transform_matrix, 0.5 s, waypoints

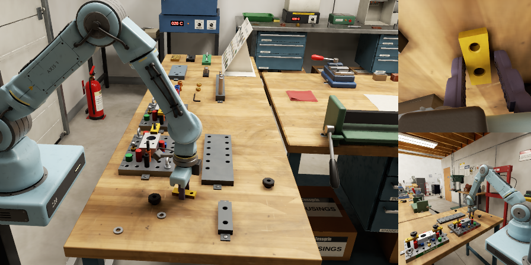R 548 8 3, 0 0 -100, -21 -98 0, 31. Base. Camera 617 -812 600, -4 89 -45, 100 5 2
matrix: 0.978 -0.207 0.004 0.548 -0.207 -0.978 0.004 0.008 0.003 -0.005 -1.000 0.003; gripper: 0.031
base: 0.000 0.000 0.000

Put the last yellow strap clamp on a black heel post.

matrix: 0.957 -0.292 0.005 0.545 -0.292 -0.957 0.003 0.011 0.003 -0.004 -1.000 0.015; gripper: 0.000
